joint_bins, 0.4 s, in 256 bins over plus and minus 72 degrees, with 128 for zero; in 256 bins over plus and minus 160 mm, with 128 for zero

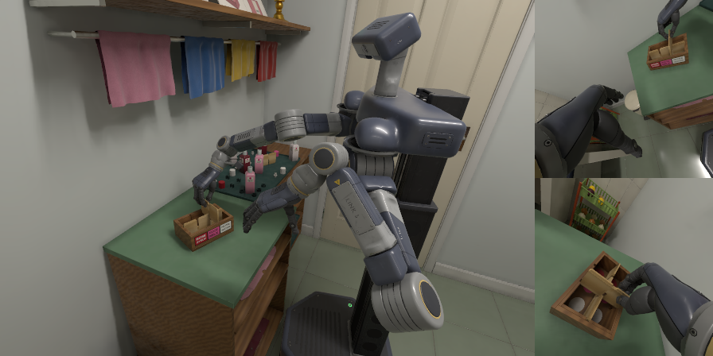R joints -41 94 120 66 -60 -63 -99, 600 11 116, 5 6 -100, 53 85 8, 0, tips 16 40 124, 24 54 125, 6 54 126, -10 43 56, -22 42 51. L joints 100 63 -54 144 79 -101 28, 293 294 264, 0 0 -100, -100 0 0, 96, tips 15 12 123, 21 -106 124, 4 -106 125, -13 -107 122, -28 -104 102. Torso joints 579. Base. Camera 217 838 678, 15 -88 -45, -98 -19 4

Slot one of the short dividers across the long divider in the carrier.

129 127 130 127 128 130 126 0 128 128 128 128 128 128 128 128 128 128 128 128 128 128 128 128 128 128 128 128 128 128 255 128 128 128 128 128 128 128 128 128 128 128 128 128 128 128 128 128 128 128
